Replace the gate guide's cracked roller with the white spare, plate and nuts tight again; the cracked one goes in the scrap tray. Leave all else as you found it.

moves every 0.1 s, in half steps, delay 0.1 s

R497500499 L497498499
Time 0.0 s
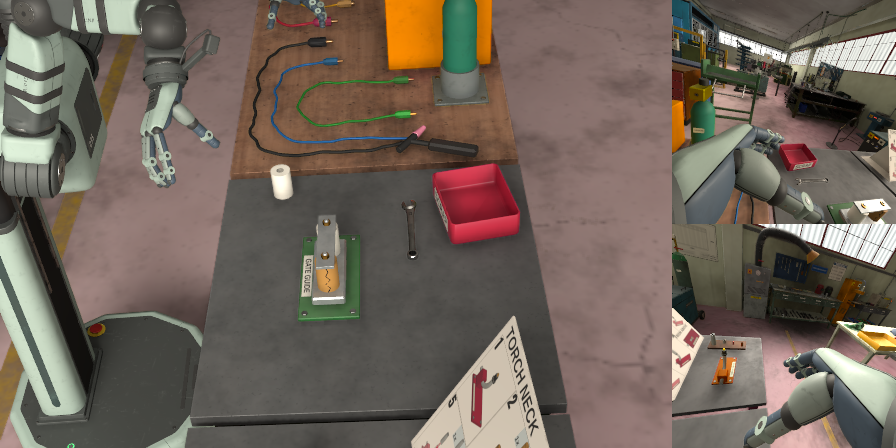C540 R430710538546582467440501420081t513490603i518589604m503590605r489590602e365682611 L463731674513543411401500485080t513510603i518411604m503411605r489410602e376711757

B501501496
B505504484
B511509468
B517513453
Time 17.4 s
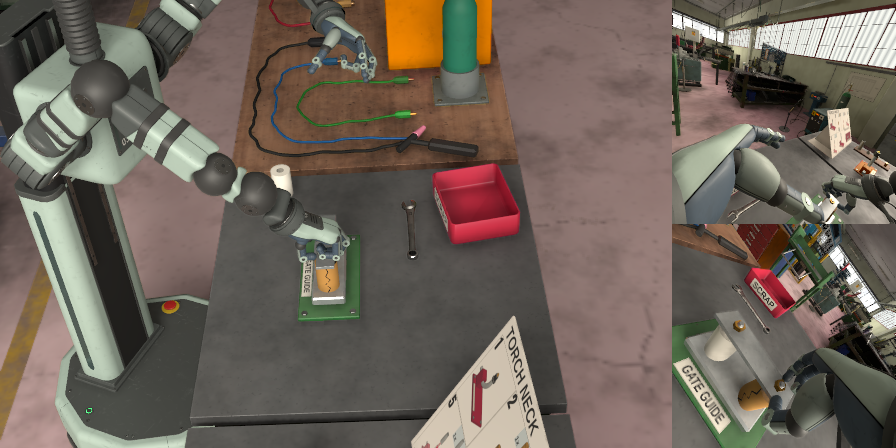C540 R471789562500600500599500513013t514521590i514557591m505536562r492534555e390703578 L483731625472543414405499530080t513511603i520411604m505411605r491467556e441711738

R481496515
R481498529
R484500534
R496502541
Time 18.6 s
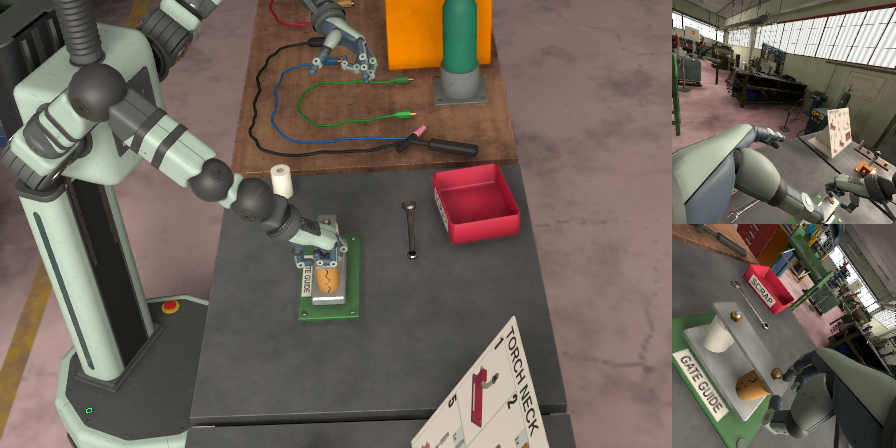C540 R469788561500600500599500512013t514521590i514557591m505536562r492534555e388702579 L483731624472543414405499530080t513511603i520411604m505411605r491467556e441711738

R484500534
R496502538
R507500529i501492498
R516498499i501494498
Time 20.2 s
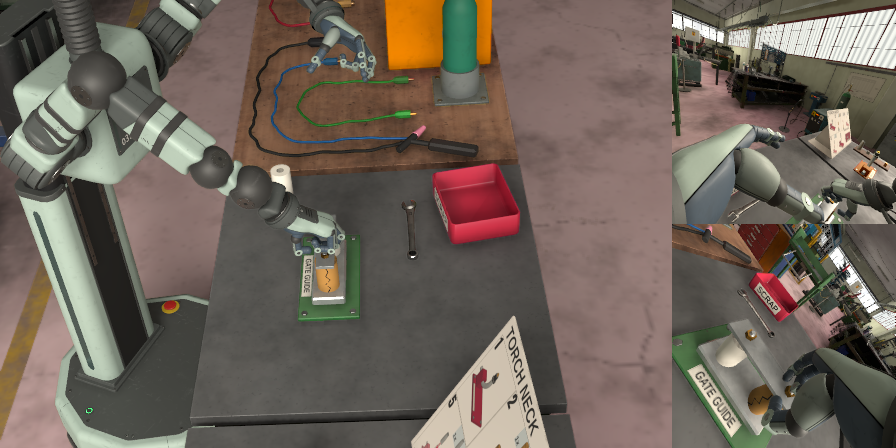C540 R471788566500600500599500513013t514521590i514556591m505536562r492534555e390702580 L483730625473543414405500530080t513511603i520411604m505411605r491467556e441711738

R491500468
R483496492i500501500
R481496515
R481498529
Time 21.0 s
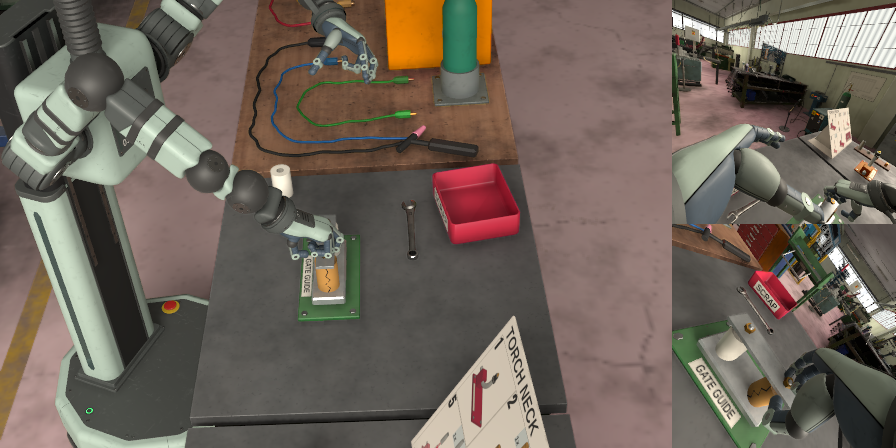C540 R468788567500600500599500512014t514521590i514560592m505536562r492534555e389700582 L483731625472543414405499530080t513511603i520411604m505411605r491467556e441711738

R518500469i500498500
R505502461i500501500
R491500468
R483498492
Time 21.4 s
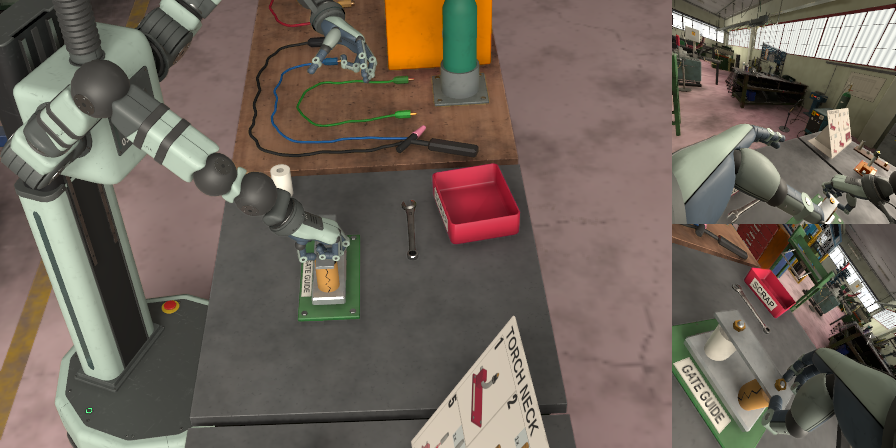C540 R471789562500600500599500513013t514521590i514557591m505536562r492534555e390703578 L483731624472543414405499530080t513511603i520411604m505411605r491467556e441711738

R479496516
R481498529
R484500534
R496500538i501495499
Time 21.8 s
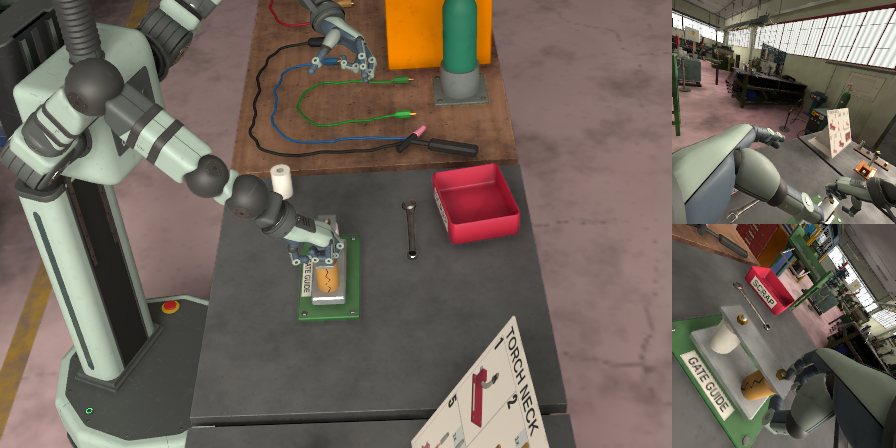C540 R468788563501600500599499512016t514521590i513564593m505536562r492534555e388700580 L483731624472543414405499530080t513511603i520411604m505411605r491467556e441711738

R509500528i501491498
R521498498i501494499
R522500476i500499500
R515502476
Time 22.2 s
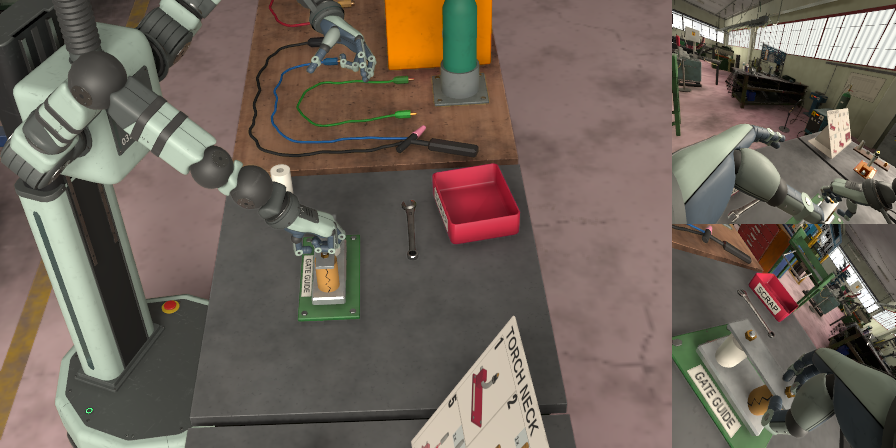C540 R471788567500600500599500513013t514521590i514557591m505536562r492534555e390702581 L483730625473543414405500530080t513511603i520411604m505411605r491467556e441711738

hold
Ri500501500
R497496502
R496498498
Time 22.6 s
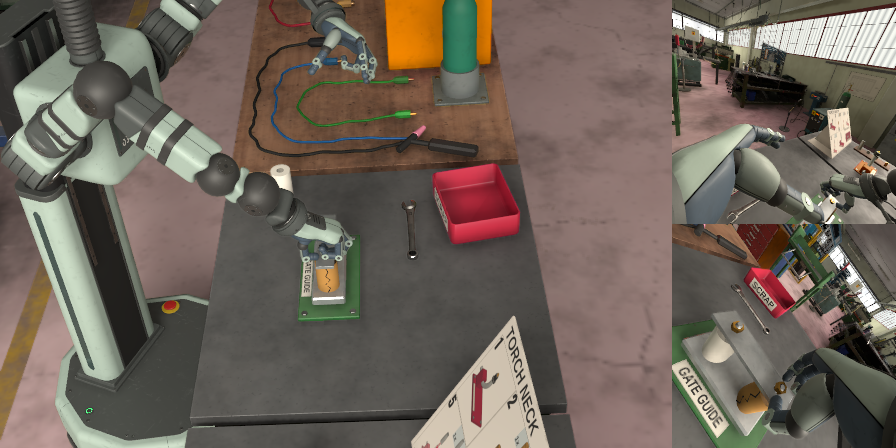C540 R472788564500600500599500513013t514521590i514558591m505536562r492534555e391703580 L483730625472543414405499530080t513511603i520411604m505411605r491467556e441711738

R492498481
R486498468
R483498485
R481498510
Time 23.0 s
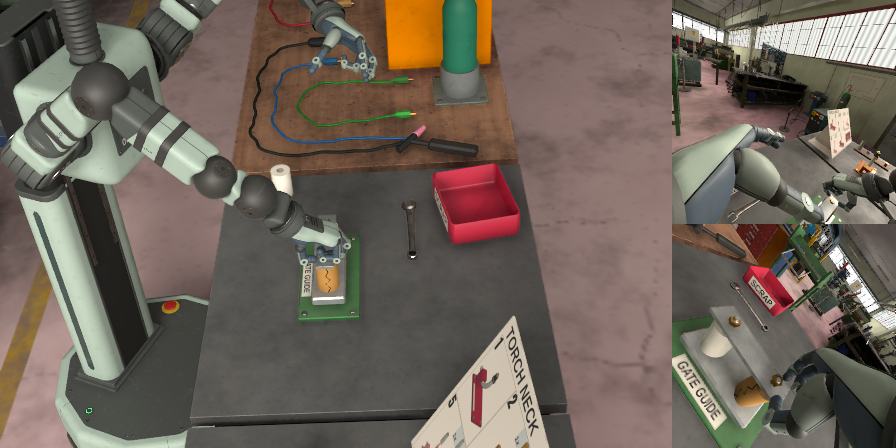C540 R471788560500600500599500512013t514521590i514558591m505536562r492534555e389703578 L483731625472543414405499530080t513511603i520411604m505411605r491467556e441711738

R481498529
R483498533
R499500534
R509500525i501493498
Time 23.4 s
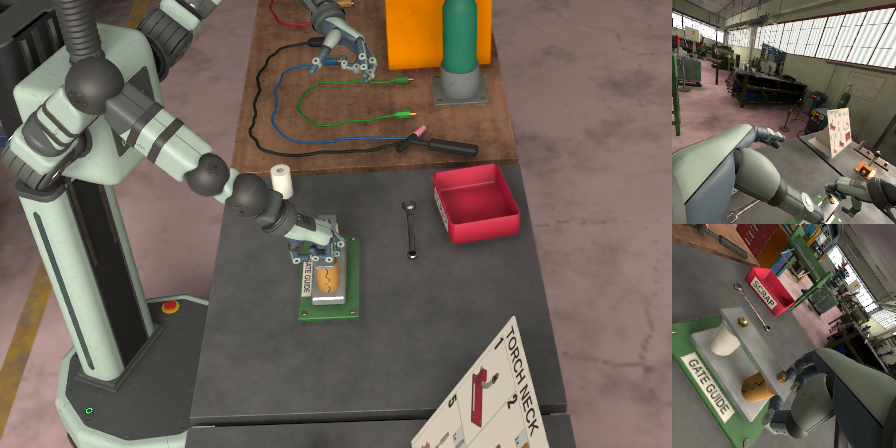C540 R469788565500600500599500512016t514521590i513564593m505536562r492534555e388700581 L483731624472543414405499530080t513511603i520411604m505411605r491467556e441711738

R517498496i501494499
R516500470i500499500
R507502460
R492500467
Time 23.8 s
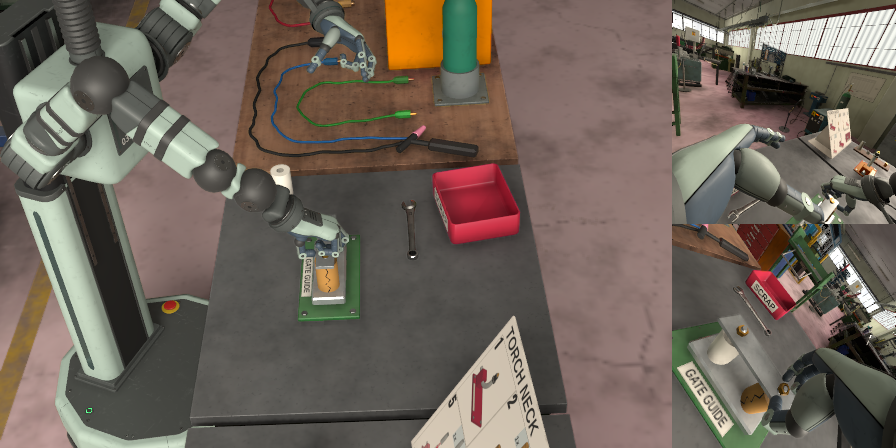C540 R472788563500600500599500512013t514521590i514557591m505536562r492534555e390703579 L483730625472543414405499530080t513511603i520411604m505411605r491467556e441711738

R483496492
R479496516
R481498529
R485500532
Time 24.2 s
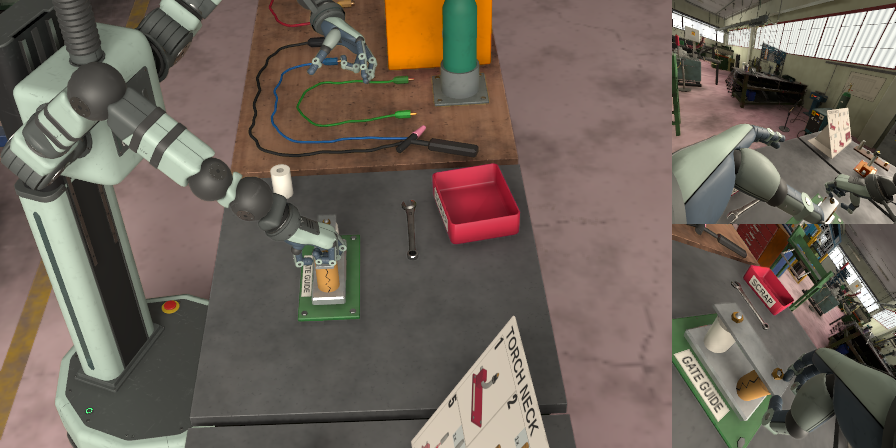C540 R469788562500600500599500512014t514521590i514559592m505536562r492534555e388701579 L483730625472543414405499530080t513511603i520411604m505411605r491467556e441711738

R498500533
R509500525i501493498
R517498496i501494498
R516500470i500499500
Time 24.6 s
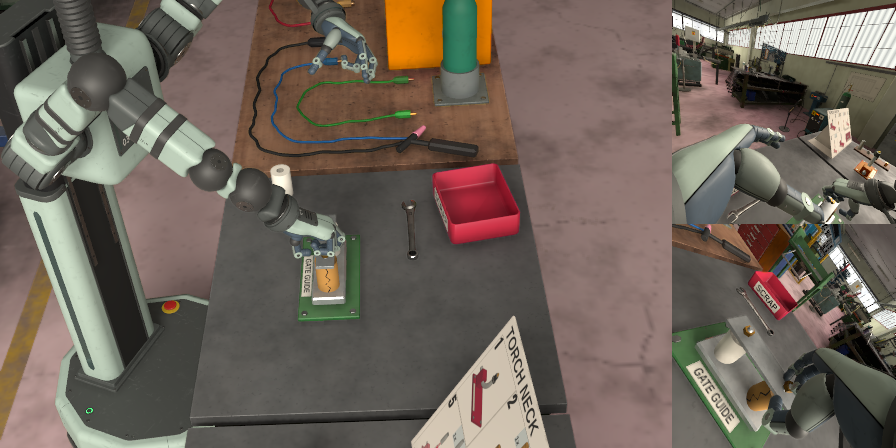C540 R470788567500600500599500513013t514521590i514558591m505536562r492534555e390701581 L483730625472543414405500530080t513511603i520411604m505411605r491467556e441711738

R507500460
R492500467
R482498490
R479498516
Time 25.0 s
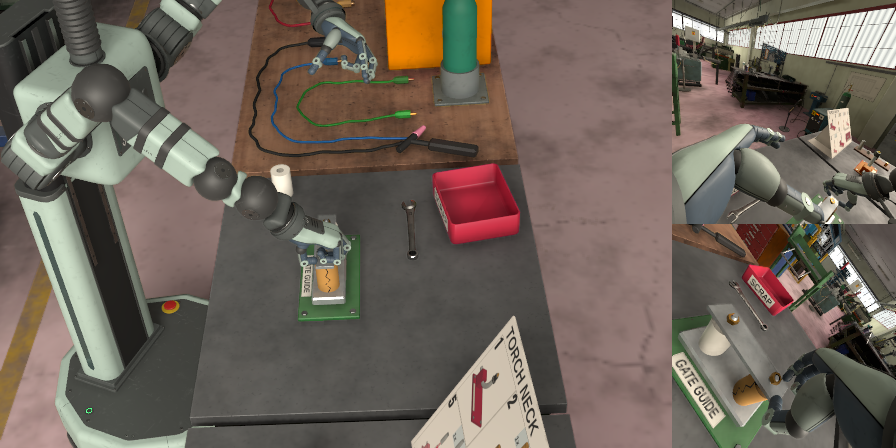C540 R471788560500600500599500512013t514521590i514558592m505536562r492534555e389703578 L483731624472543414405499530080t513511603i520411604m505411605r491467556e441711738

R481496529
R485498532
R498500533
R509500525i501493498
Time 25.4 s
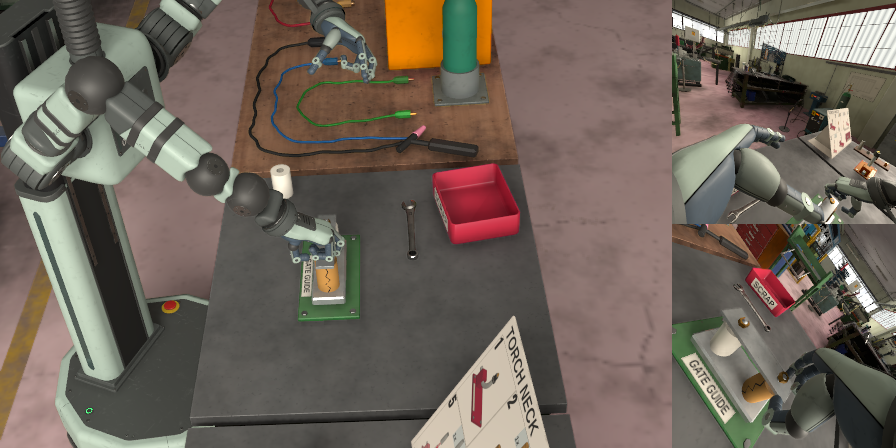C540 R469788565500600500599500512016t514521590i513563593m505536562r492534555e388700581 L483731624472543414405499530080t513511603i520411604m505411605r491467556e441711738

R517498496i501494498
R516500470i500499499
R507502460
R492500467
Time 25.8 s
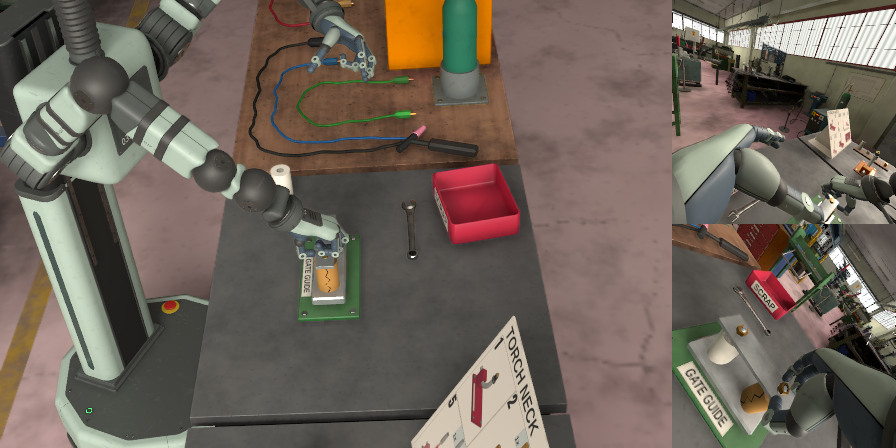C540 R472788563500600500599500512013t514521590i514557591m505536562r492534555e390703579 L483730625472543414405499530080t513511603i520411604m505411605r491467556e441711738

R483496492
R479496516
R481498529
R485500532
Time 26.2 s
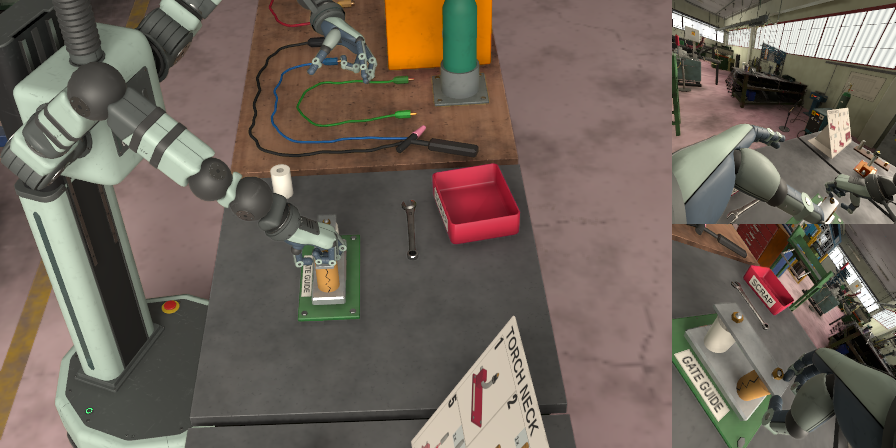C540 R469788562500600500599500512014t514521590i514559591m505536562r492534555e388701579 L483730625472543414405499530080t513511603i520411604m505411605r491467556e441711738

R498502533i500496500
R509500525i501493499
R517498496i501494499
R516498470i500499499
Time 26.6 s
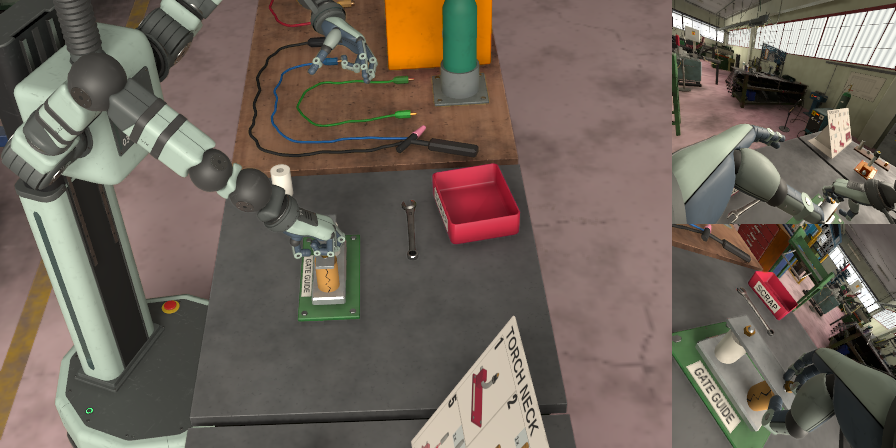C540 R470788567500600500599500513013t514521590i514558592m505536562r492534555e390701581 L483730625472543414405500530080t513511603i520411604m505411605r491467556e441711738

R507500460
R492500467i500501500
R483498492
R479498516
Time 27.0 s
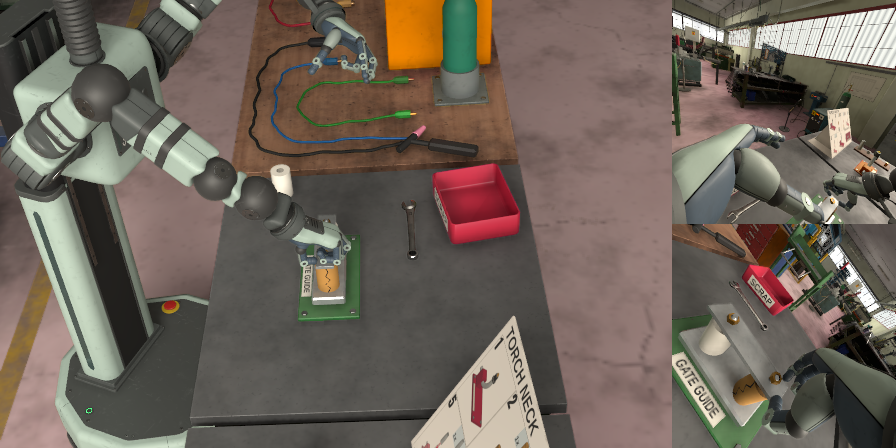C540 R471788560500600500599500512013t514521590i514557591m505536562r492534555e389703578 L483731624472543414405499530080t513511603i520411604m505411605r491467556e441711738

R481498529
R485498532
R496500534
R509500525i501493498
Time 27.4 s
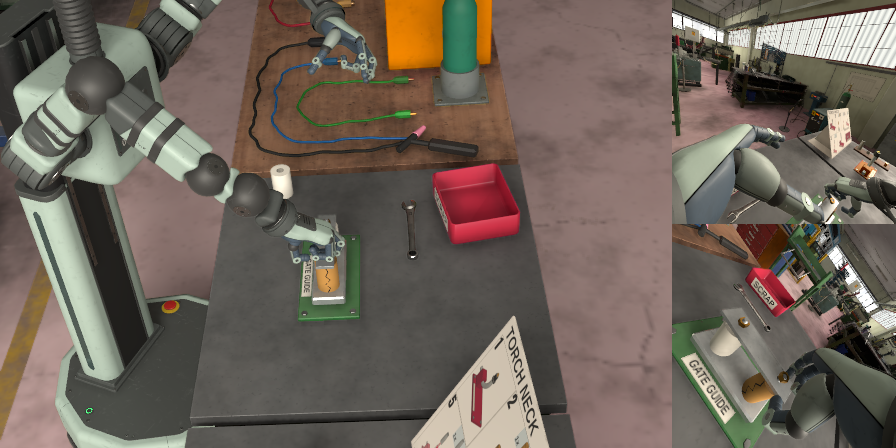C540 R469788565500600500599500512016t514521590i513563593m505536562r492534555e388700581 L483731624472543414405499530080t513511603i520411604m505411605r491467556e441711738

R517498496i501494499
R519500471i500499500
R505502461
R491500468
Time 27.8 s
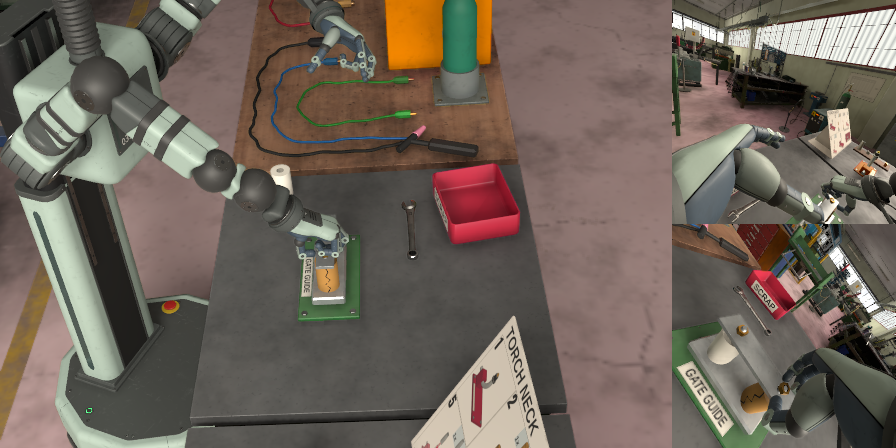C540 R472788563500600500599500513013t514521590i514557591m505536562r492534555e390703579 L483730625472543414405499530080t513511603i520411604m505411605r491467556e441711738

R482496490
R481496515
R481498529
R485500532
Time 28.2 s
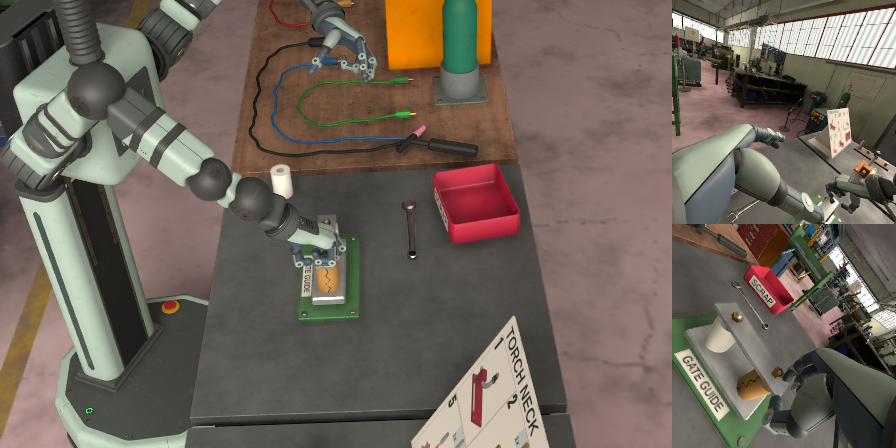C540 R469788562500600500599500512013t514521590i514559592m505536562r492534555e388701579 L483730625472543414405499530080t513511603i520411604m505411605r491467556e441711738

R497500535
R510500529i501493498
R516498499i501494498
R517500472i500498499
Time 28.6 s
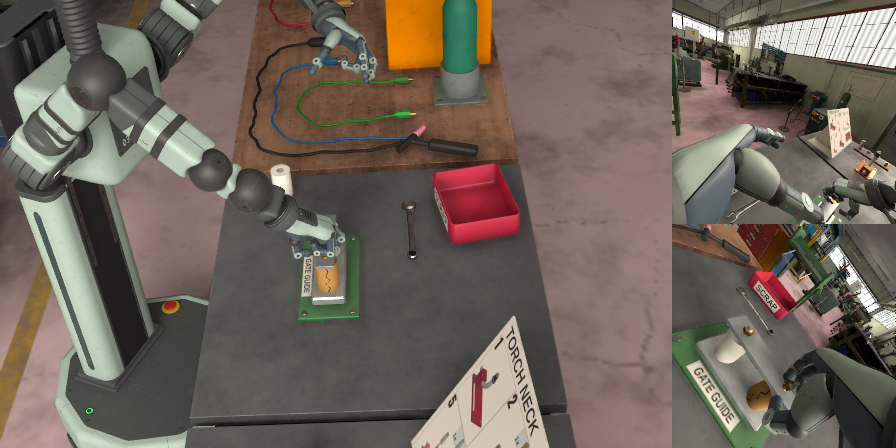C540 R470788567500600500599500513013t514521590i514558591m505536562r492534555e390701581 L483730625472543414405500530080t513511603i520411604m505411605r491467556e441711738

R506502458i500500501
R491500465i500501501
R483498492
R481496518
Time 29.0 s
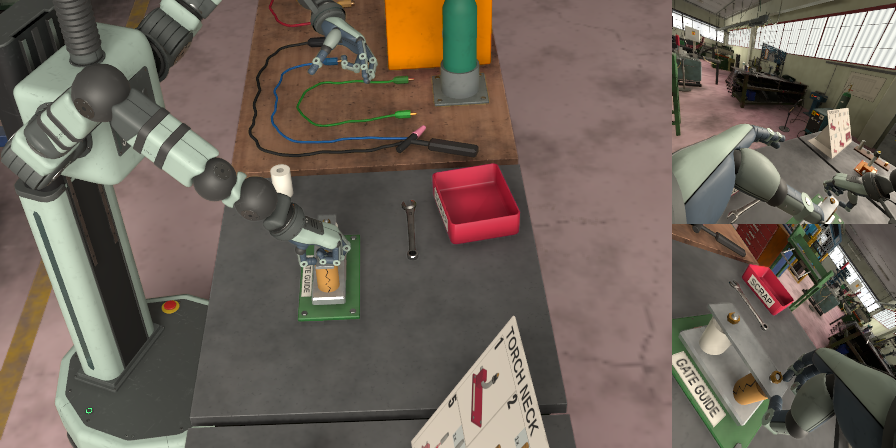C540 R471788560500600500599500512013t514521590i514558592m505536562r492534555e389703578 L483731624472543414405499530080t513511603i520411604m505411605r491467556e441711738

R481496529
R485498532
R498502533
R509500525i501493497
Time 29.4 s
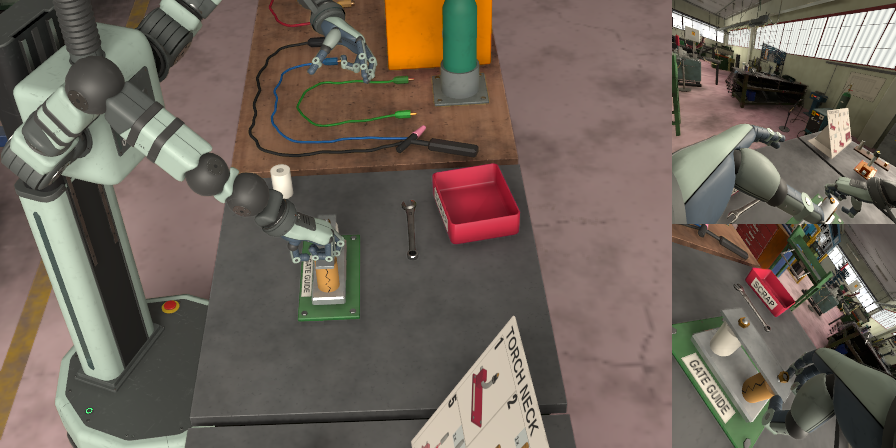C540 R469788565500600500599500512016t514521590i513564593m505536562r492534555e388700581 L483731624472543414405499530080t513511603i520411604m505411605r491467556e441711738

R517498496i501494498
R517500472i500498499
R505502461i500500501
R492500467
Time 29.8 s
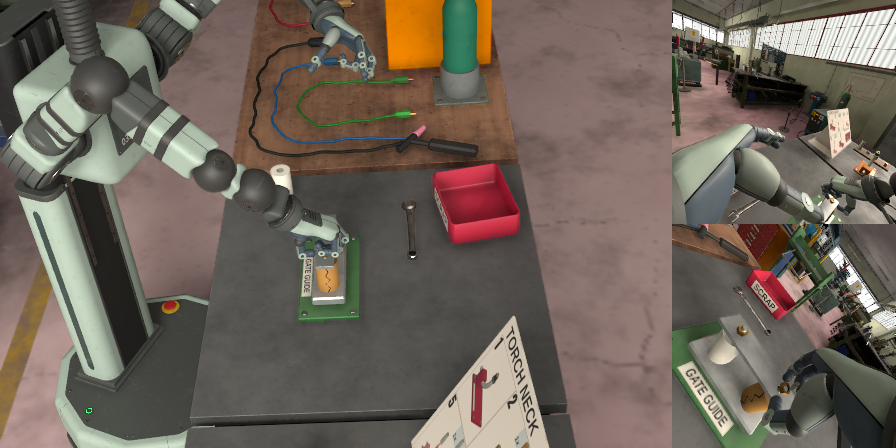C540 R472788563500600500599500513013t514521590i514557591m505536562r492534555e390703579 L483730625472543414405499530080t513511603i520411604m505411605r491467556e441711738

R483496489
R481496515
R479498530
R483500533
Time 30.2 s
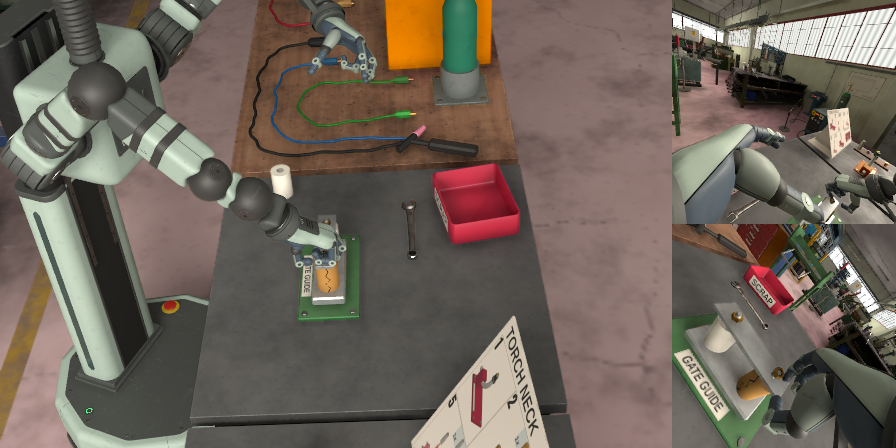C540 R469788562500600500599500512014t514521590i514559592m505536562r492534555e388701580 L483730625472543414405499530080t513511603i520411604m505411605r491467556e441711738

R497500531i501496498
R509500525
R521498498i501494498
R523500477i500498499
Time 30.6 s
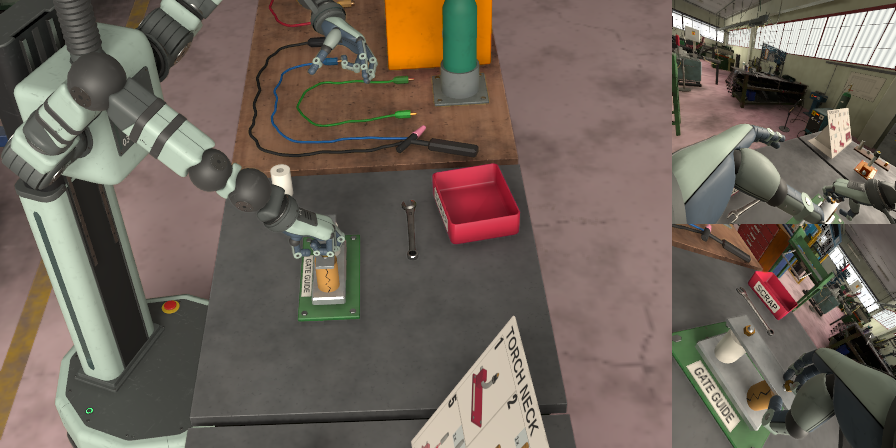C540 R470788567500600500599500513013t514521590i514558591m505536562r492534555e390701581 L483730625472543414405500530080t513511603i520411604m505411605r491467556e441711738

R515502476i500500501
hold
Ri500501501
hold
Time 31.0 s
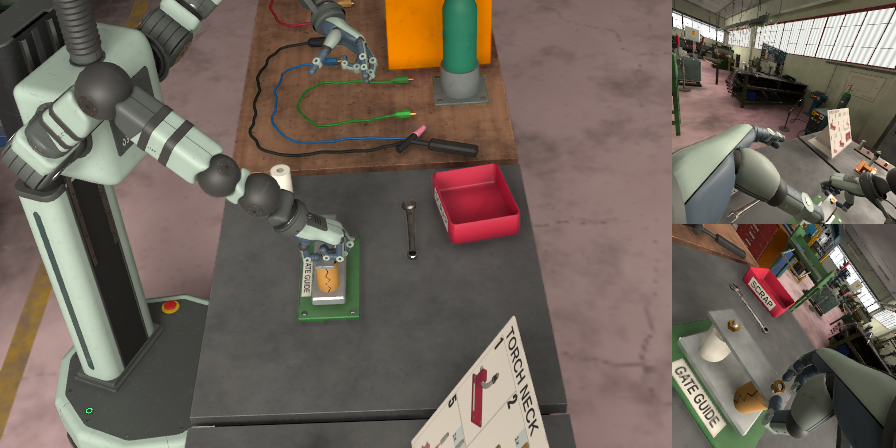C540 R473788563500600500599500513013t514521590i514558592m505536562r492534555e391703580 L483731624472543414405499530080t513511603i520411604m505411605r491467556e441711738

hold
hold
R500500500
hold
